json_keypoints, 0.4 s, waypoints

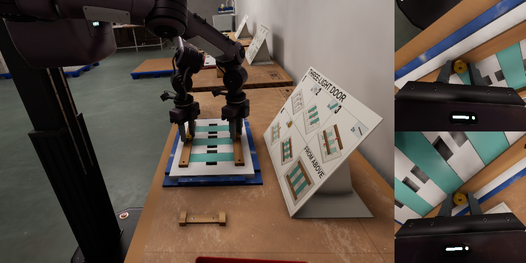R 524 35 45, -1 0 -100, 60 80 0, 31. L 346 37 45, 0 0 -100, 60 80 0, 37. Base. Camera 465 -772 489, -9 88 -46, 99 5 -9
{"right": {"points": [524.9, 34.3, 165.2, 508.8, 14.2, 45.3, 539.4, 55.1, 45.2]}, "left": {"points": [346.5, 37.1, 165.3, 363.2, 60.0, 45.4, 329.2, 14.8, 45.3]}, "base": [0.0, 0.0, 0.000]}

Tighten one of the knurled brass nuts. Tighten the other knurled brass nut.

{"right": {"points": [524.7, 33.8, 165.5, 513.8, 20.7, 45.5, 533.9, 47.7, 45.5]}, "left": {"points": [347.2, 37.1, 165.9, 357.0, 50.8, 45.9, 336.9, 23.8, 45.9]}, "base": [0.0, -0.1, 0.000]}
